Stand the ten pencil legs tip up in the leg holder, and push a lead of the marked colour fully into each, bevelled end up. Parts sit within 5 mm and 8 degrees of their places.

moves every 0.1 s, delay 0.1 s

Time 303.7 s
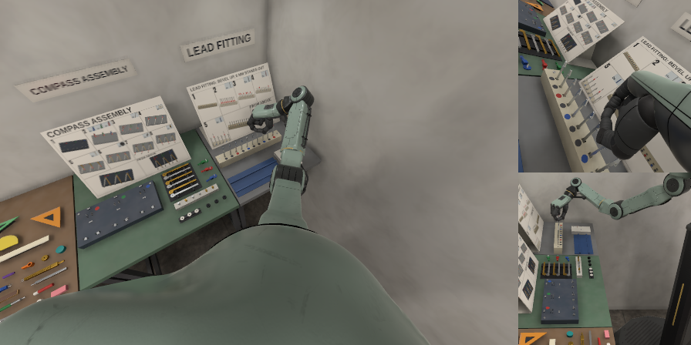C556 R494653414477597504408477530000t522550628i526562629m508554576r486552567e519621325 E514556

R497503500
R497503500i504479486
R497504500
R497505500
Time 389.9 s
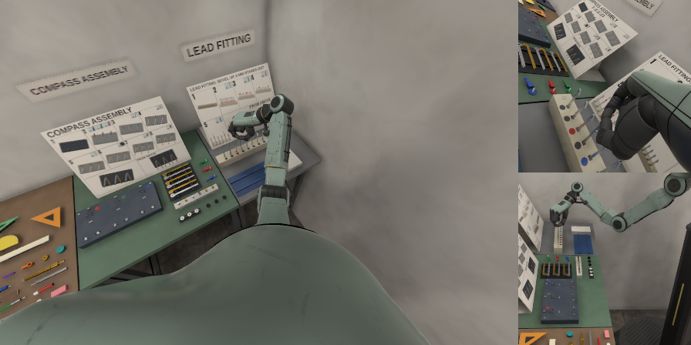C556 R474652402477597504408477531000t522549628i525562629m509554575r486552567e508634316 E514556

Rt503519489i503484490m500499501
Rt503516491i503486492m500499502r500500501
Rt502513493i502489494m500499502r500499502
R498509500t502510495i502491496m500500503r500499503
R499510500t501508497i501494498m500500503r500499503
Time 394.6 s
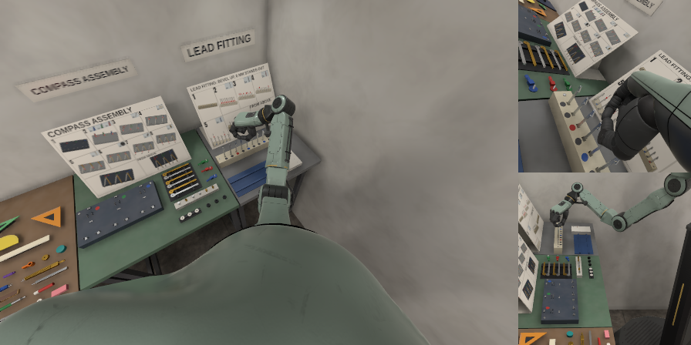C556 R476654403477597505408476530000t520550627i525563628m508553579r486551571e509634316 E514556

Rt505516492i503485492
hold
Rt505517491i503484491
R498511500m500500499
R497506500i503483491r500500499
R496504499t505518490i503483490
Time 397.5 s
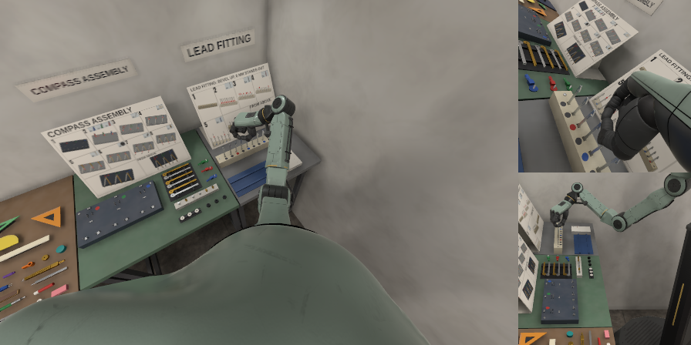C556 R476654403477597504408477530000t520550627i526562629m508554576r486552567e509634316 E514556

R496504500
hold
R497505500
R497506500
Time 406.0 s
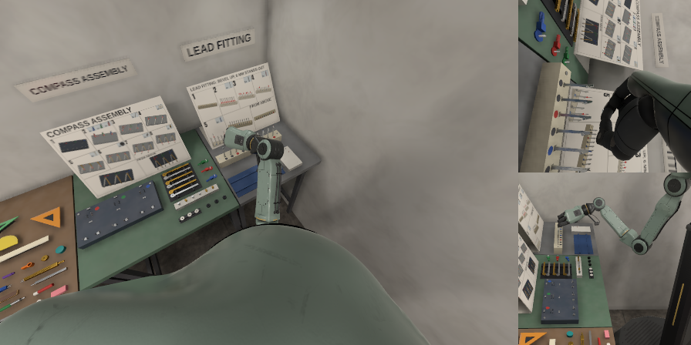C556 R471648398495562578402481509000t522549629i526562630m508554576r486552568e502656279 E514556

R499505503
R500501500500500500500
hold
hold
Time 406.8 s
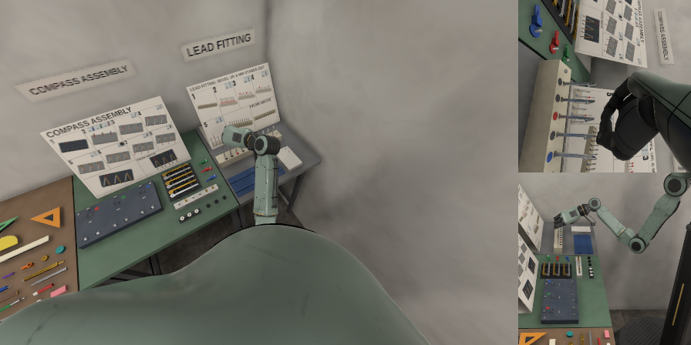C556 R470650401494564577402481509000t522549629i526562630m508554575r486552568e501655282 E514556

hold
hold
R503497495
R507495489
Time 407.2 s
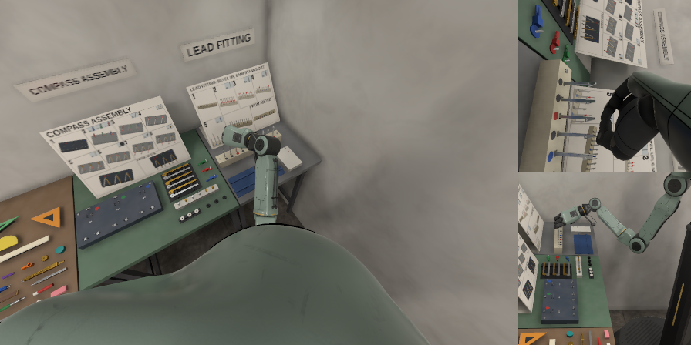C556 R470650401494564577402481509000t522549629i526562630m508554575r486552568e502655281 E514556

R514493483
R522493481501500500500
R531501488504500500500t501503498i500499498m500500503r500499502
R539509499506500500500t501498499i499504499m500499507r500499506
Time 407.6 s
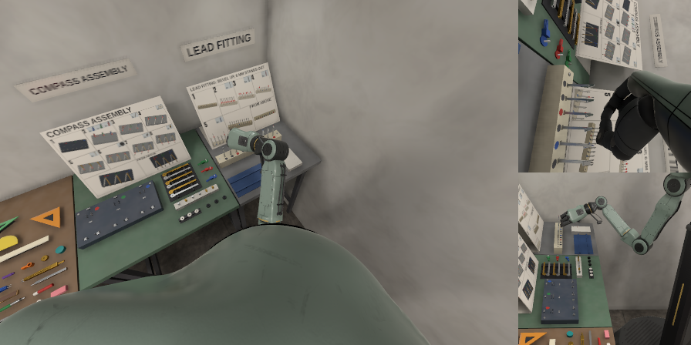C556 R478647394494562578402481508000t522549629i526562630m508554575r486552568e503657277 E514556

R544514505507500500500t501495500i499507500m500499512r500497510
R546515507508500499500m500499510r500497508
R547515507508500499500r500499506
R546515507508500499500m500500503
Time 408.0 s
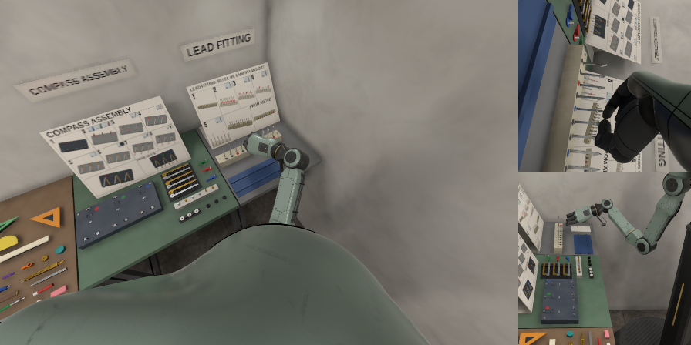C556 R497653396494553585402480505000t522544628i525569630m508552588r487548578e508658273 E514556

R546515507508501499500t500499500
R546515507507501499500
R546515507507500499500
R545516507508500499500
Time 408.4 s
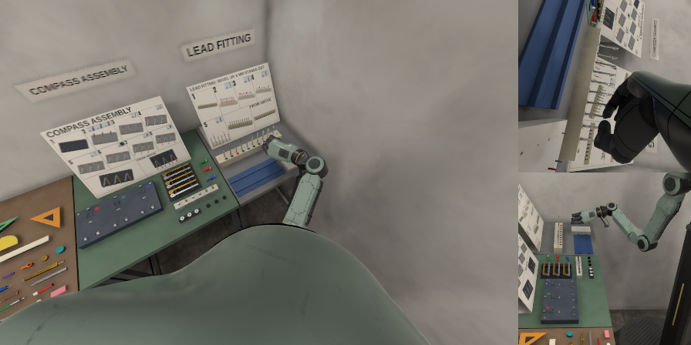C556 R517659399494543590402480503000t522543628i524570630m508552590r487549580e514657274 E514556

R539519506509501499500
R529522504510501499500
R516519502509501499500
R505515500507501499500
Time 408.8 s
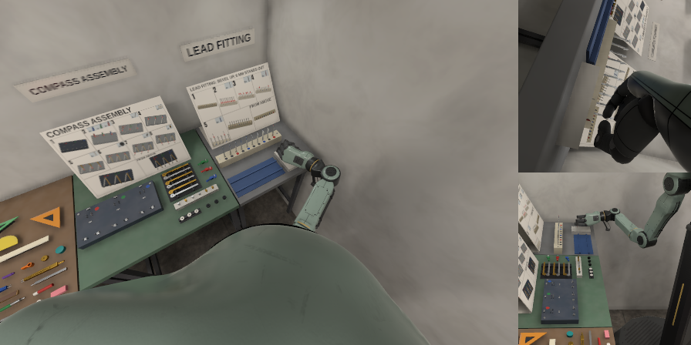C556 R533667402494529596402481500000t522543628i524570630m508552590r487549580e520655277 E514556

R500509500504501499500
hold
hold
hold
R500503500
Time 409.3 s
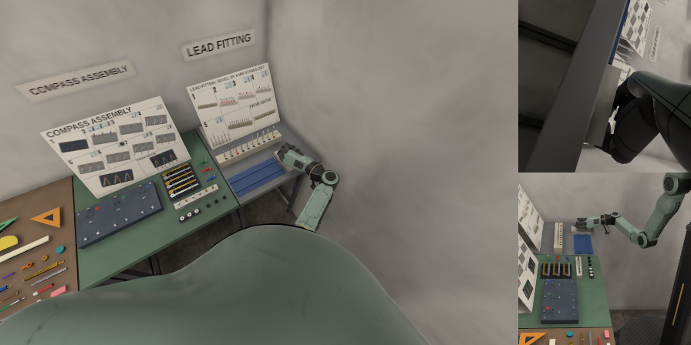C556 R533670402495524597402481500000t522543628i524570630m508552590r487549580e520655276 E514556

R499506500
R499506500
R500506500
hold
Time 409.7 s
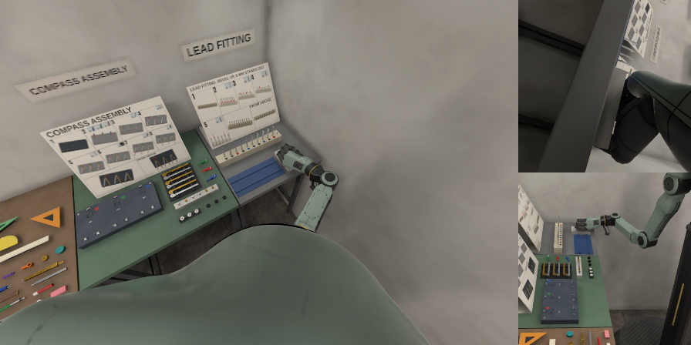C556 R533672402495524597402482500000t522543628i524570630m508552590r487549580e520655276 E514556

hold
Rt501499501
hold
Rt501501501i500499501
Rt501504501i500496501
Rt501504500i500495500
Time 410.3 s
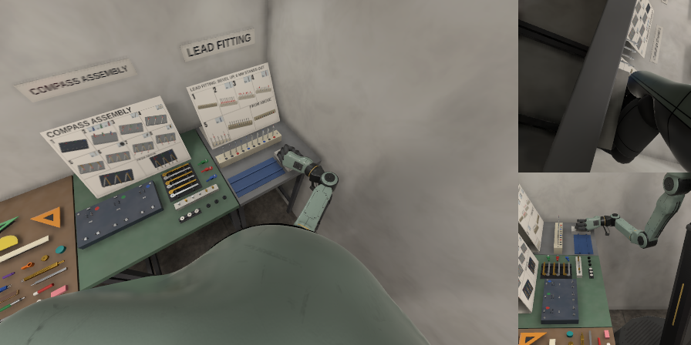C556 R533672402496524597402482500000t521544628i524570631m508552590r487549580e520655276 E514556

Rt501504500i501494500
Rt501500499i500499499
Rt501503498i500498498m500500499r500500499
Rt502505497i501495497m500499496r500500496
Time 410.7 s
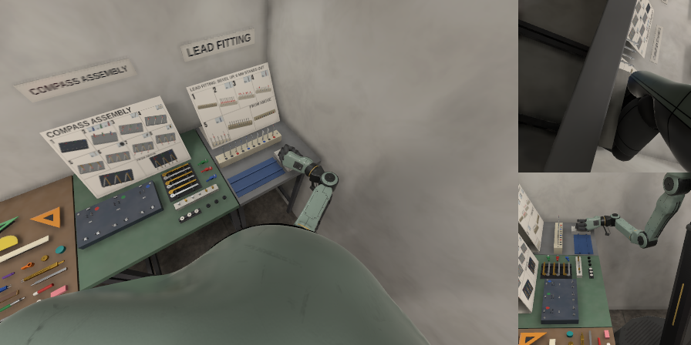C556 R533673402496524597402482500000t521547629i525564631m508552590r487549580e520655276 E514556

Rt502506498
Rt502504499m500500496r500500496
Rm500500496r500500497
R500499500t501503499i500498499m500500496r500500497
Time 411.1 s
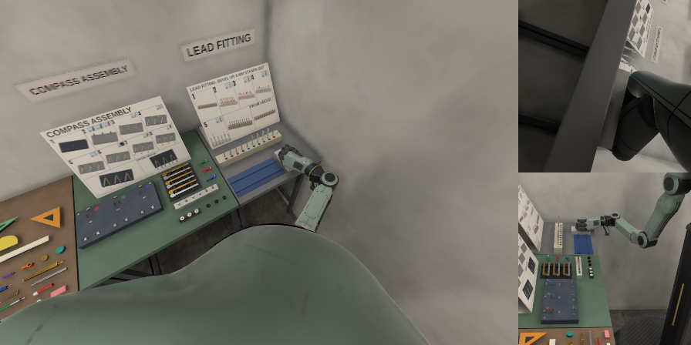C556 R533673402495524597402482500000t521549628i525563630m508551586r487549576e520655276 E514556

R499495499m500500496r500501497
R498487498496500500500m500501497
R498480497492500501500t501502499r500501498
R498478496491500501500i500499500
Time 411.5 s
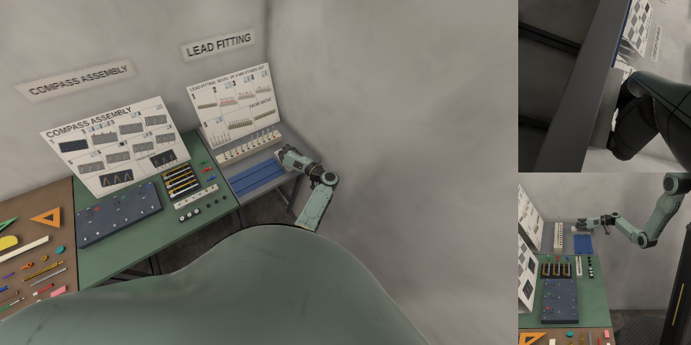C556 R533670401495527596402482500000t521549628i525563630m508552580r487550572e520655275 E514556

R497482497492500500500m500500501r500500501
R498489499495500500500
hold
hold
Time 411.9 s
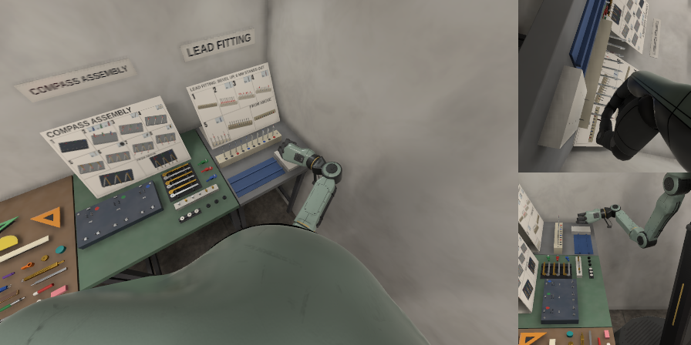C556 R532663400496537593402481503000t522549628i525563630m508552581r487550572e520655276 E514556

hold
R494498499m500500501
R485495498499500500500
R471491496496500500500
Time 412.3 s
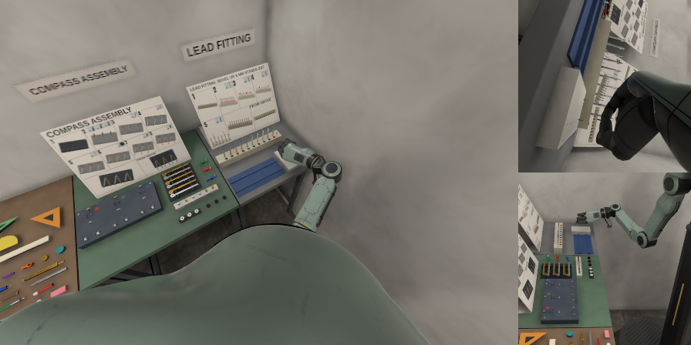C556 R531663400495538593402481503000t522549628i525563630m508552581r487550572e520655276 E514556

R460487495495500501500
R453486494495500501500
R451485494494499501500
R450484493494499501500
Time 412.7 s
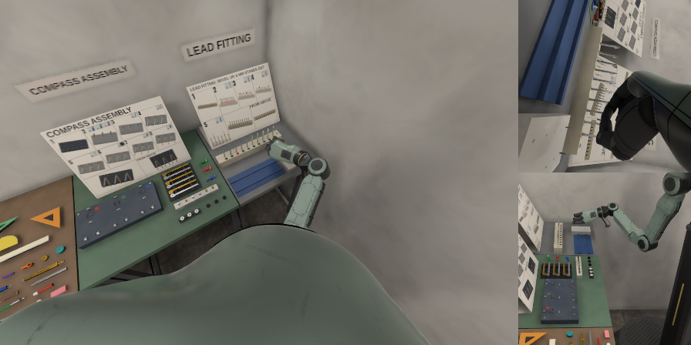C556 R515658398496544590402481504000t522549628i525563630m508552582r487550572e513657273 E514556

R451484494494500501500
R451485494494500501500
R451485494494499501500i500498499
R453486496495499500500i500499499
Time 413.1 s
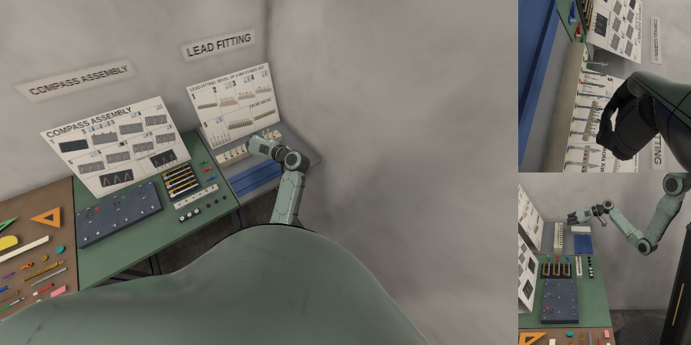C556 R493652395495553585402481507000t522549628i525563630m508552582r487550572e507659271 E514556

R457488500495499501500
R465495511494499501500
R475502521493499501500
R485507519495500501500i500498499m500500499
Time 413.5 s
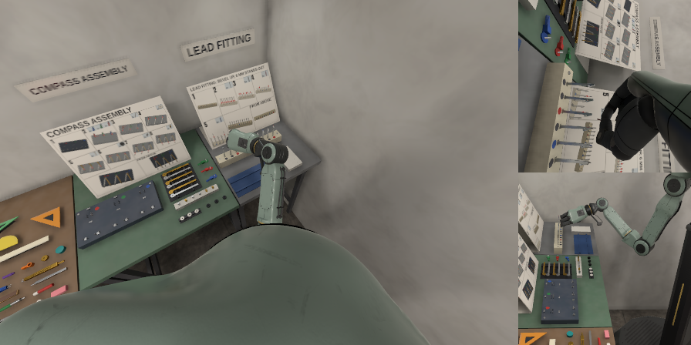C556 R474647396495560580402481508000t522549628i525563630m508552582r487550572e503657276 E514556

R493508510t501503499i501497499m500501498r500500499
R499505503499499500500r500500498
hold
R501500501500500500500t501502499i500499499
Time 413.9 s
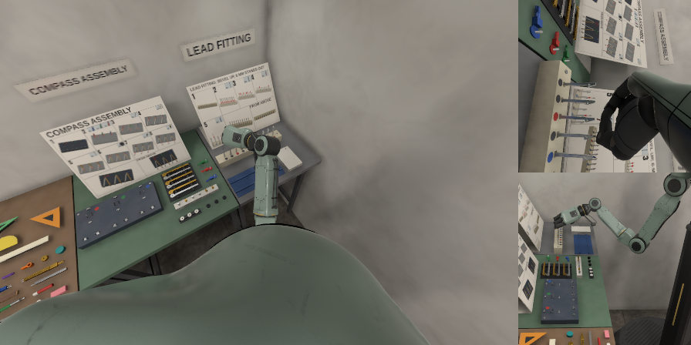C556 R470650401494564577402481509000t522549628i526562630m508553580r487550571e502655282 E514556

Rm500500501r500500501
Rr500500502
R500501499
R499502499
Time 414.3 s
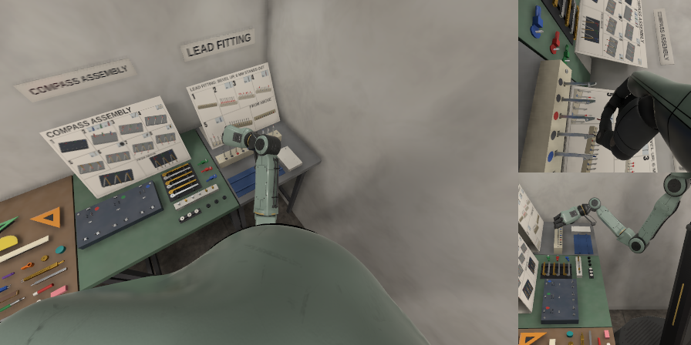C556 R470650401494564577402481509000t522549628i526563630m508553580r487550571e502655282 E514556

R499502499
R500502500
hold
R500501501
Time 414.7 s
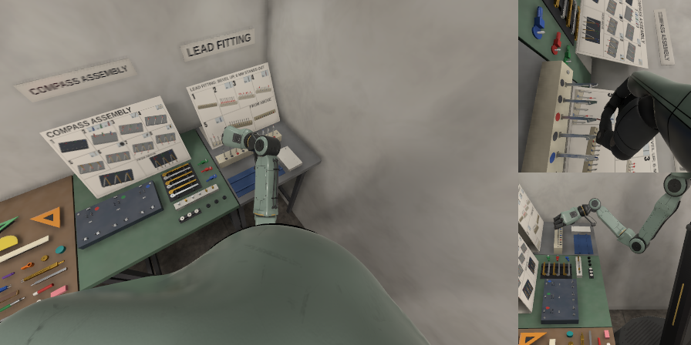C556 R470651401494564577402481509000t522549628i526563630m508553581r487550572e502656281 E514556

Rm500499501
R500501500501500500500
R500501499504500501500
R500500499508500501500
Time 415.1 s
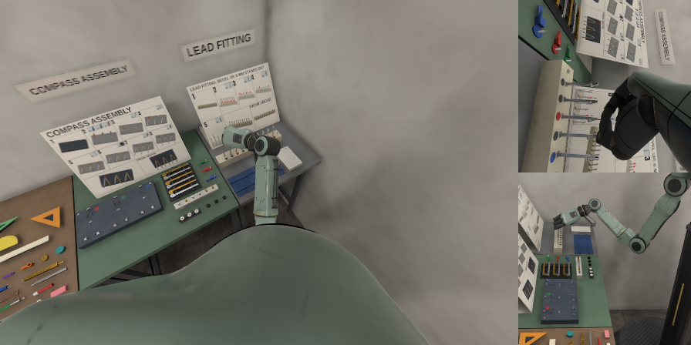C556 R470652401494564577402481508000t522549628i526563630m508553581r487550572e502656281 E514556

R500500497513500502500t500502499
R500501496516501502500
R500501496518501502500i500498499
R500501496518501502500i500497499m500501499r500500499
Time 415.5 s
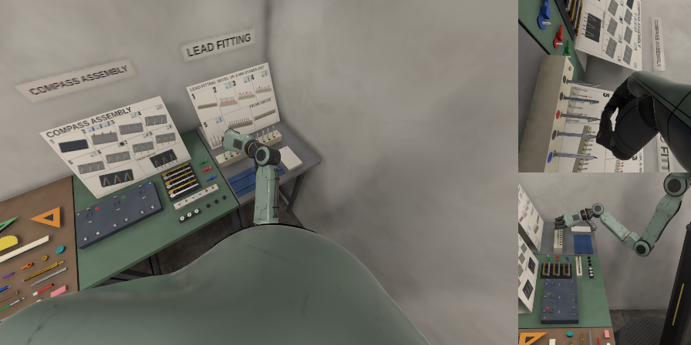C556 R470651400493549587403477505000t522549628i525563630m508552582r487550572e501658272 E514556

R501502496518501503500t501503499m500501498
R501502496518501503500r500500498
R501502496517501502500t501503498
R500502497515501502500
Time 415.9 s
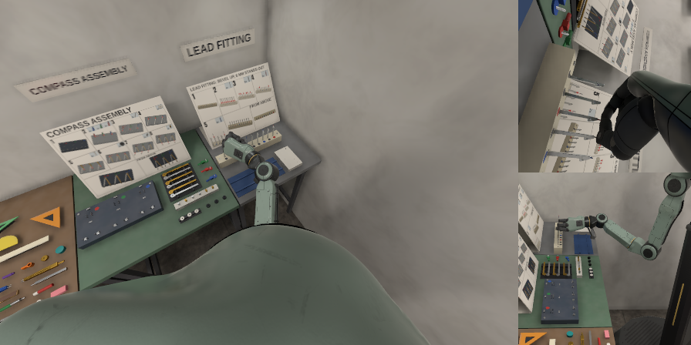C556 R470651399493524597404473500000t522549629i525562630m508553580r487550571e501661262 E514556

R500503498509500501500
hold
hold
Rt500502499i500499500m500500501r500500501
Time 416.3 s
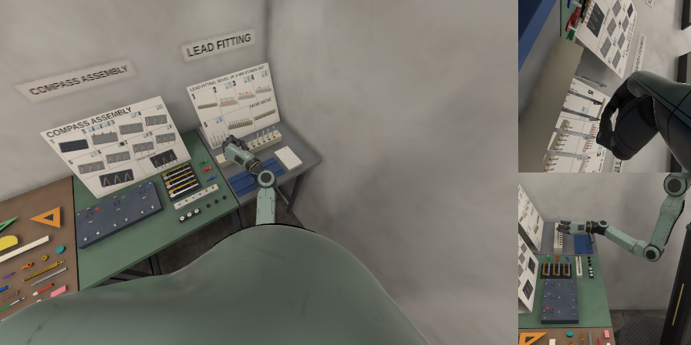C556 R470651398493510599404472496000t522549629i525562630m509553580r487550570e501661259 E514556

R500500500r500500502
R500499500m500499502
R499499499t501502499i500498499
R498499499
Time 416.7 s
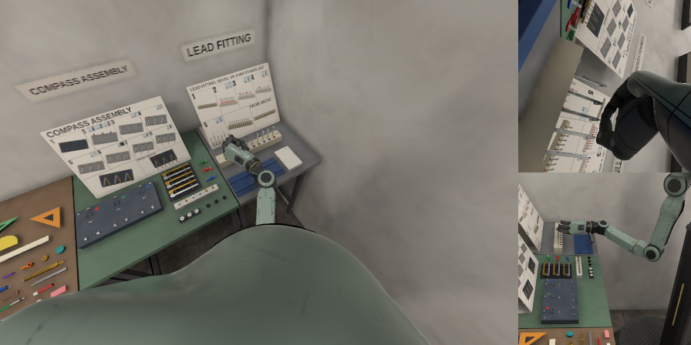C556 R470651398493510599404472496000t522549629i525562630m509553581r487550572e501661259 E514556

hold
Rr500500501
hold
hold
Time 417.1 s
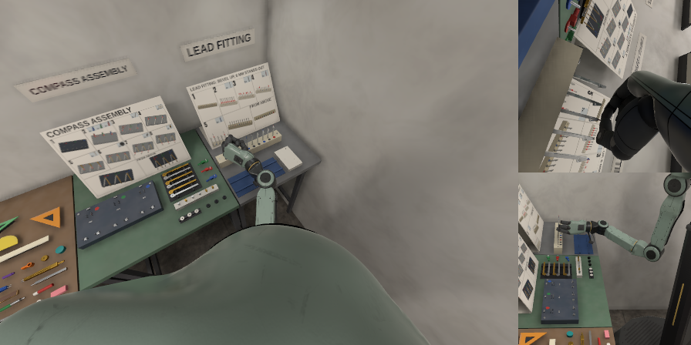C556 R469650398493510599404472496000t522549629i525562630m509552582r487550573e501661258 E514556

R500501500t501504498i501497498
R500502501m500500501
R501502501r500499501
R501502500m500500502
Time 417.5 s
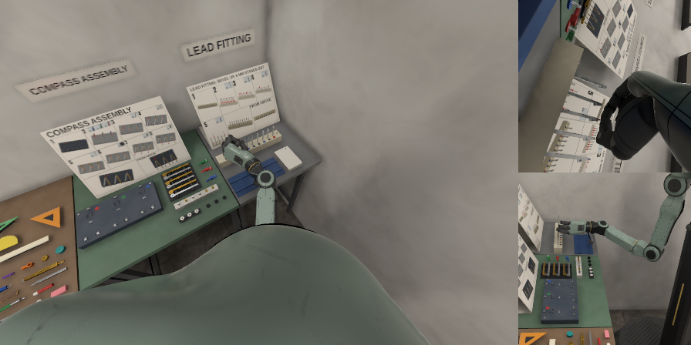C556 R469651398493510599404472496000t522549629i526562630m509552582r487550573e501661259 E514556

R500502500
R499502501t501502499i500498499
R499502501t500501500i500499500m500500499
Rt500499500i500501500
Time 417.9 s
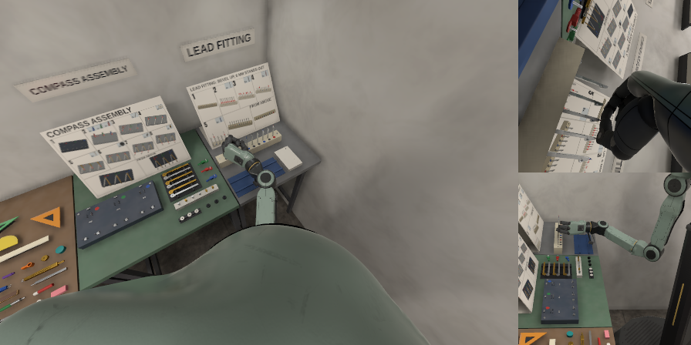C556 R469651398493510599404472496000t522549629i526562630m509552584r487549574e501661259 E514556

hold
Rt500499500i500501500
Rt500498500i500501500
Rt500496500i499504500m500500501r500500501
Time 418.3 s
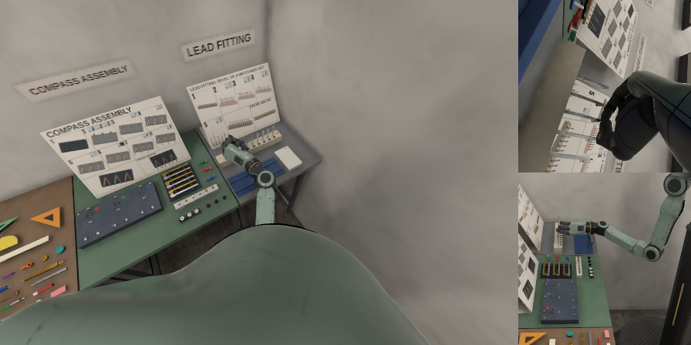C556 R469652398493510599404472496000t521548629i526563630m509552583r487549574e501661259 E514556

Rt501494500i499507500m500500504r500500503
Rt501496500m499500505r500500504
Rm499500505r500500504
hold
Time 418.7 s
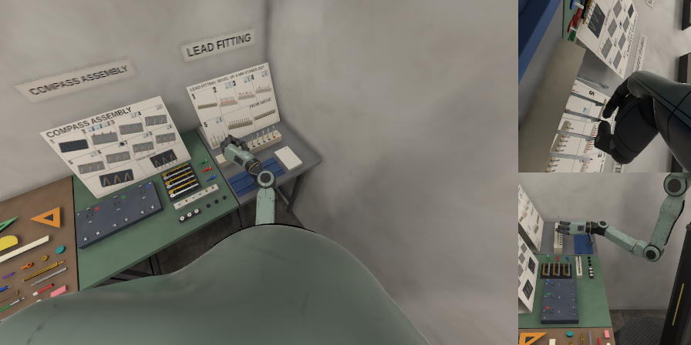C556 R469651398493510599404472496000t522543629i525570630m508552587r487549577e501661259 E514556

R500498500
R500495500
R500493500
R500492500r500499501
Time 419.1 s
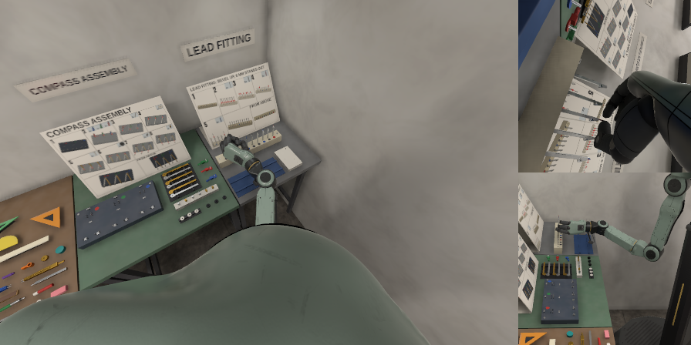C556 R469650398493510599404472496000t522542629i525571631m508552589r487549579e501661259 E514556

R500493500
hold
R500499500
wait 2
R500499500496500501500t500503500i500497500
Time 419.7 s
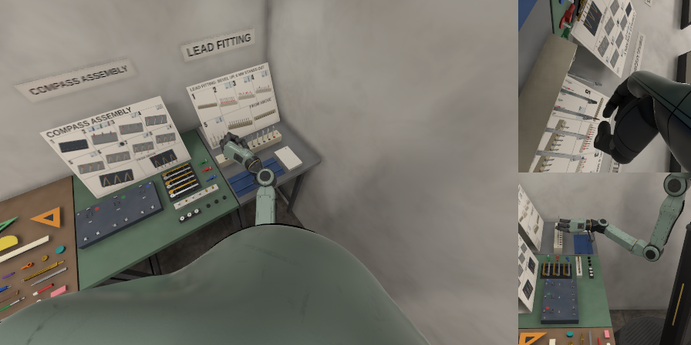C556 R469648398493510599404472496000t522542629i525571631m508552589r487548580e501661259 E514556

R500498500491500501500t500505500i500495500
R500497500486499501500i500495500
R500497501483499502500t500504500i501495500
R501497501480499502500t500504500i501496500
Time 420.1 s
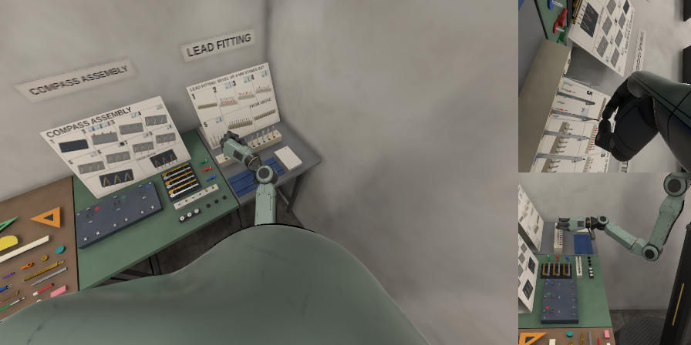C556 R469648398492522597405470499000t522547629i525567631m508552589r487548580e501661261 E514556

R501497502477498502500t500501499i500498499
R501498502475498503500t501509494i501490494m500500498r500501497
R501497502472499503500t503517489i504483489m500500496r500500496
R501497503470498503500t504522486i505479485
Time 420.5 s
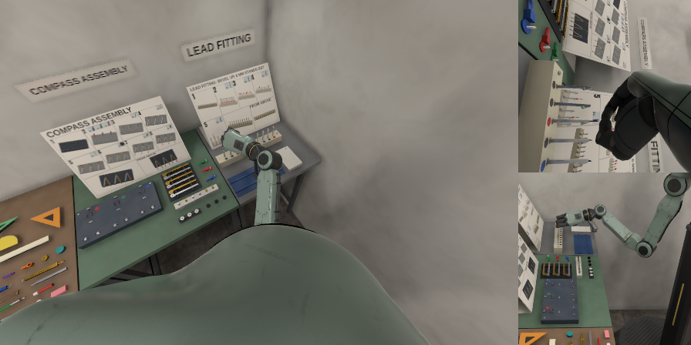C556 R469648398488552584406468507000t522549628i525563630m508552588r487548579e502659272 E514556

R501496503468498504500m500500496r500500497
R500497503468498504500m500500496r500500497
R500498503468498503500m500500496r500500497
R501498503468498503500m500500496r500501497
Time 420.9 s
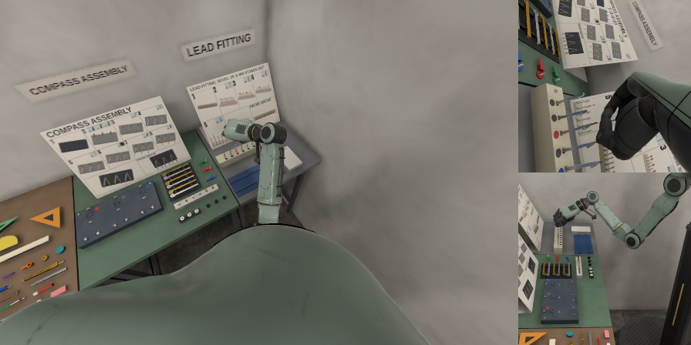C556 R469648398483584552407469520000t522550628i525562629m508552583r487548574e504650293 E514556

R501498503472498503500i504480486m500500496r500501497
R500499503476498503500m500500496r500501497
R499502503483499502500m500501497r500501497
R499506503492500501500
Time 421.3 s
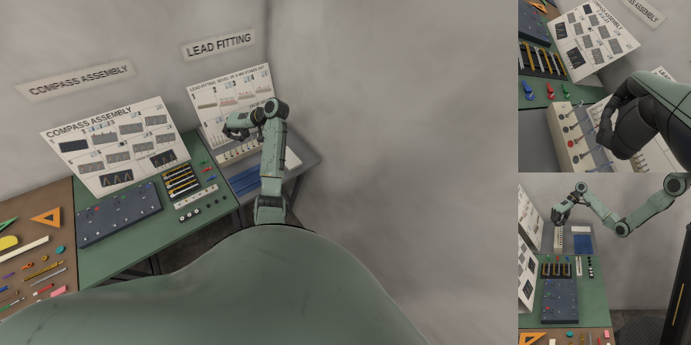C556 R469649397478597511407475529000t522550628i526562629m508552578r487549571e506638310 E514556

R499506502497500500500m500502499r500501498
Rr500502499
R500500500
hold
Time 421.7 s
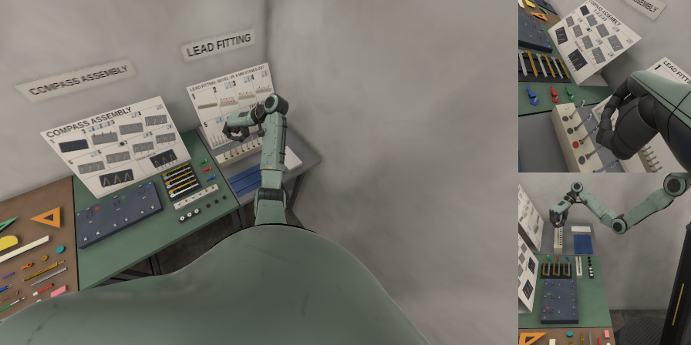C556 R469650398477597503408477531000t522550628i526562629m508554576r486551568e506636313 E514556

hold
R500501500
R500503500
R500503500
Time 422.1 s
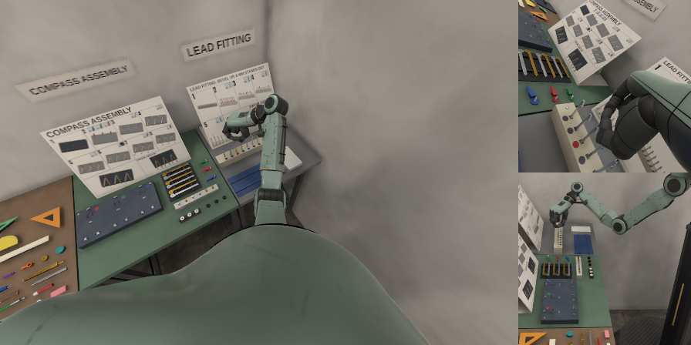C556 R469651398477597503408477531000t522550628i526562629m508554576r486552568e506636313 E514556

R500502500
R501502500
R501503500
R500504500
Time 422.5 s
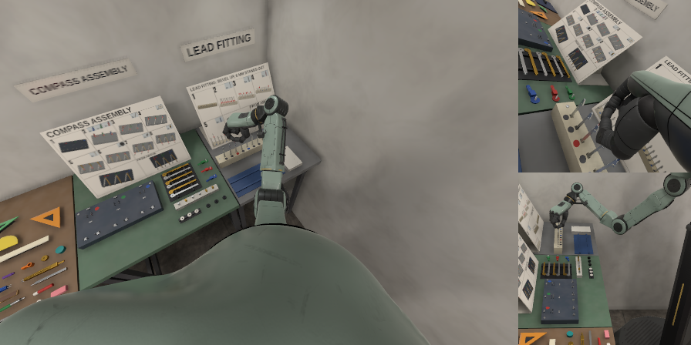C556 R469652398477597504408477531000t522550628i526562629m508554576r486552568e506636313 E514556

R500506500
R500508499
R499509499t504522486
R498509499
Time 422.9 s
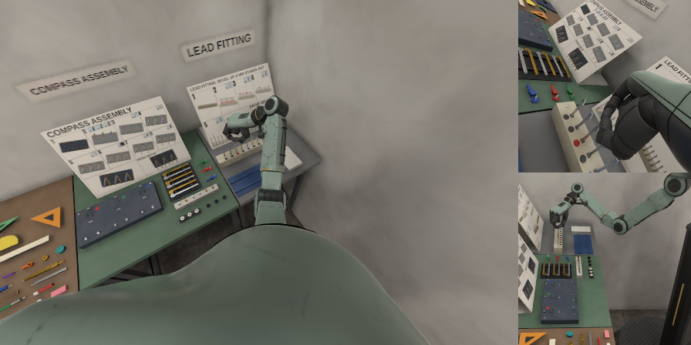C556 R469652399477597504408477530000t522550628i526562629m508554576r486552568e506636313 E514556

R498509499
R498509499
R497509499
hold
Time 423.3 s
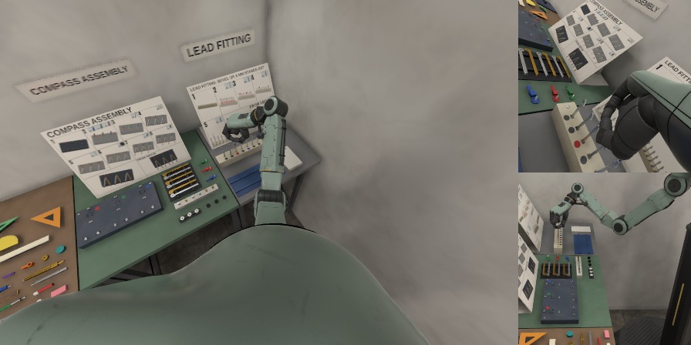C556 R469652398477597504408477530000t522550628i526562629m508554576r486552568e505637313 E514556

R498509500
hold
hold
R498509500
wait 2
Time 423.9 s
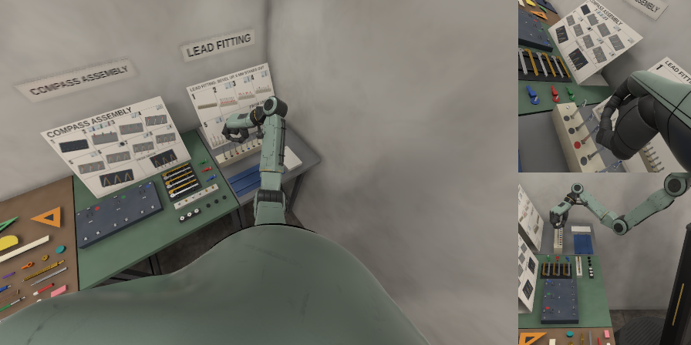C556 R468652398477597504408477530000t522550628i526562629m508554576r486552568e505637313 E514556

R498509500
hold
R497509500
hold
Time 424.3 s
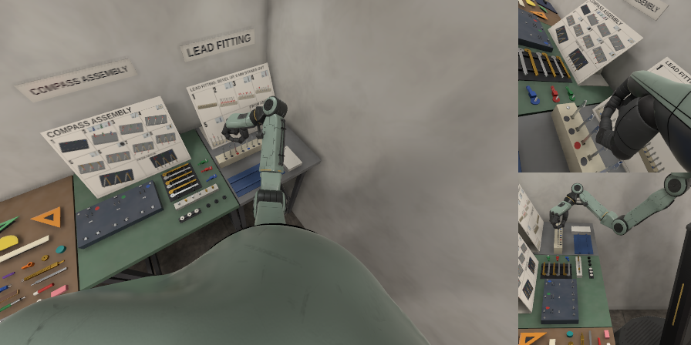C556 R468652398477597504408477530000t522550628i526562629m508554576r486552568e505637313 E514556

hold
Rt503520487i503482488
Rt503518489i503484490m500499501
Rt502515491i502486492r500499501
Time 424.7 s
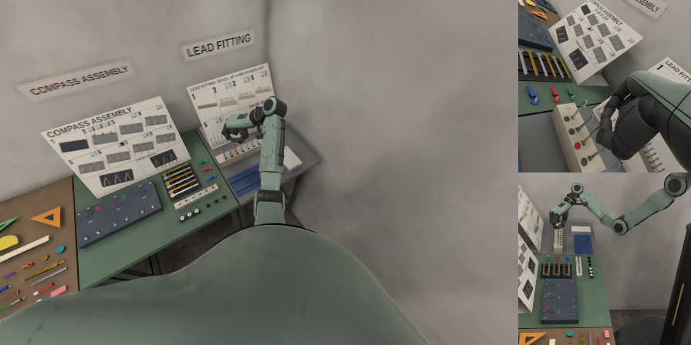C556 R468652398477597504408477530000t522549628i526562629m508554576r486552568e505637313 E514556

Rt502513493i502489494m500499502r500499502
R498510500t501510495i501492496m500500503r500499502
R499511500t501507497i501494498m500500504r500499503
R500512500t501505498i501496499m500500504r500499503
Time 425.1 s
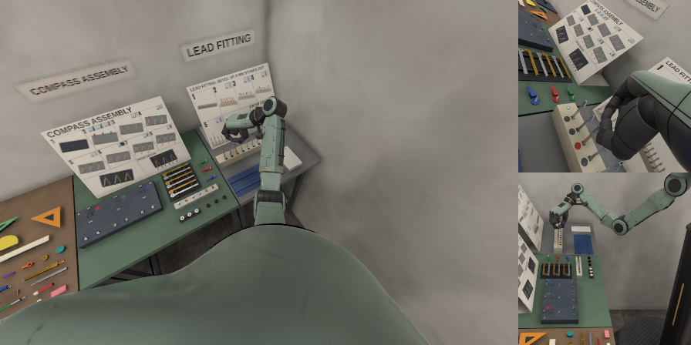C556 R468652398477597504408477530000t522549627i525562629m508553579r487551570e505637313 E514556

R500513501t501506498i501495499m500499503r500499503
R500514501
R500514500t501507498i500493499m500500501
R500514500
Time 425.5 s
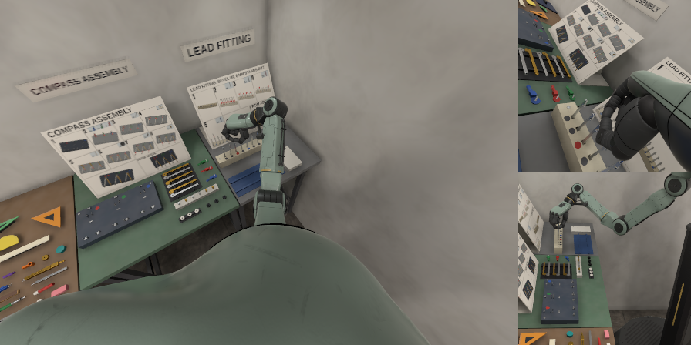C556 R468653399477597504408477530000t522549627i526563628m508552582r487550573e505637313 E514556

Rt501508497i501492498
R500514501t501509497
Ri502491498
R500513501t502510496i502491497m500500499
R499512500i501490497r500500499
Rt501510496i499490497
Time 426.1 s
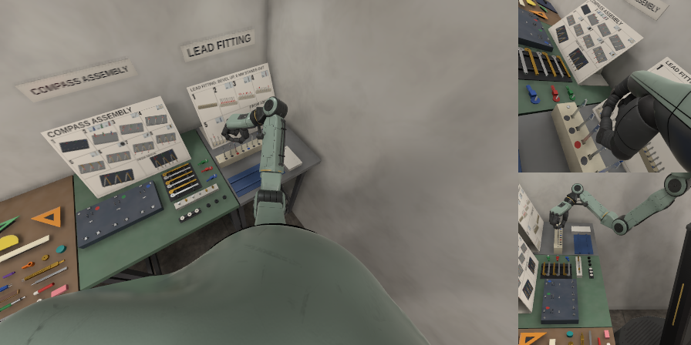C556 R468652399477597504408477530000t522550627i528562628m508553582r487550573e505637313 E514556

R500512500t502511495i500490496
R501513501i501489496m500500499
Rt503512494i502488495
R501513502r500501499
